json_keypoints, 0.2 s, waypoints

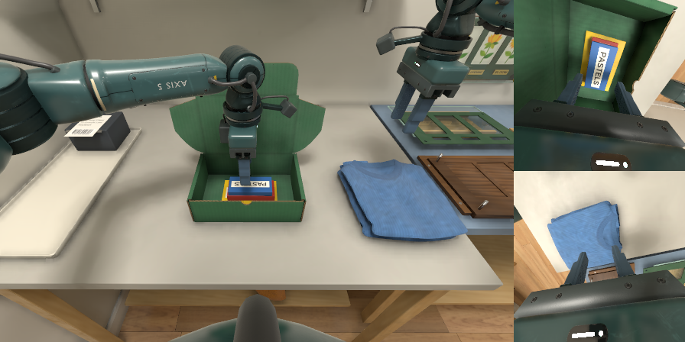R 532 -295 194, 1 2 -100, 100 -1 1, 44. L 496 24 95, 0 0 -100, -100 1 0, 60. Base. Head 0 42. Camera 113 0 433, 74 0 -67, 0 -100 0
{"right": {"points": [530.7, -297.0, 313.8, 500.1, -294.7, 193.4, 564.3, -295.1, 194.2]}, "left": {"points": [495.8, 24.7, 215.0, 455.9, 24.5, 95.0, 535.5, 24.1, 94.9]}, "base": [0.0, 0.0, 0.000], "head": [0.001, 0.734]}

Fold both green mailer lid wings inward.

{"right": {"points": [530.8, -296.6, 313.5, 500.2, -294.3, 193.2, 564.4, -294.7, 194.0]}, "left": {"points": [492.1, 70.6, 240.2, 452.6, 70.4, 120.4, 530.7, 70.1, 120.0]}, "base": [-0.1, 0.0, 0.000]}
